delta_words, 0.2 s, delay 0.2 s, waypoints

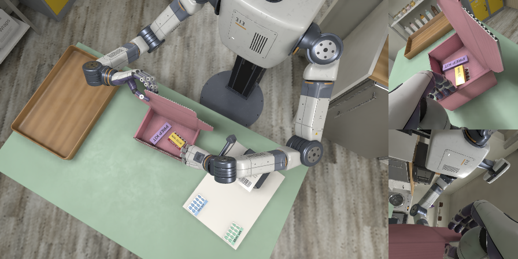R -162 824 324, 66 20 -73, 72 -43 54, 27, tips 15 27 124, 21 68 125, 4 70 125, -12 70 122, -27 72 109. L 8 964 126, 3 100 7, 90 1 -43, 69, tips 15 -5 125, 21 -89 126, 4 -89 125, -13 -89 122, -28 -91 108. Base. Camera 1055, -1 97 23, 100 1 0

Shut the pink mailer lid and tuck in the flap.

R near 8 tipaway 24 ccw 1 tipright 11 open 3t499497500i500502500m500499500r500500500l500501500 L down 7 tipaway 0 open 1t500500500i500501500m500499500r500500500l500500500 B499500500
